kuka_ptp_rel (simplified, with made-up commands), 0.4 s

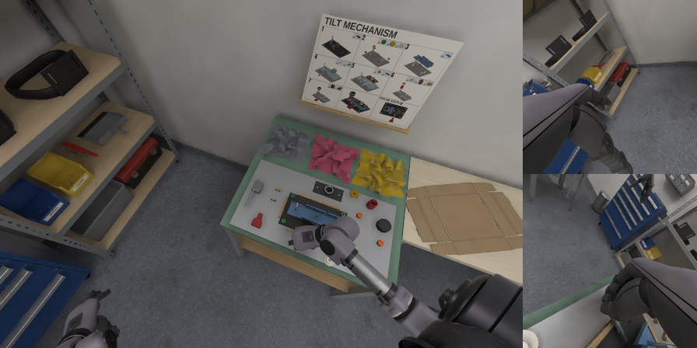R joints -27 15 115 38 -63 -66, 283 -272 809, 11 -15 -98, 47 88 -8, 3, tips 15 36 124, 21 48 121, 5 60 125, -12 43 56, -28 40 50. L joints -5 14 106 11 -63 4, 456 338 888, 0 0 -100, -100 0 0, 96, tips 15 12 123, 26 -105 124, 5 -106 125, -16 -106 122, -40 -102 103. Torso joints 571. Base. Head -36 60. Camera 214 -39 1668, 41 -29 -87, -58 -81 0

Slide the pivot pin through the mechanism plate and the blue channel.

R: PTP_REL {A1 -0.32, A2 -1.63, A3 0.01, A4 -4.33, A5 1.88, A6 0.56}
R: GRIP(0.0)
R: SET_thumb({thumb_x 1.0, thumb_y 2.6, thumb_z -0.5})
R: SET_index({index_x 0.2, index_y -1.4, index_z 0.2})
L: PTP_REL {A1 0.07, A2 -0.13, A3 -0.05, A4 -0.07, A5 -0.01, A6 -0.05}
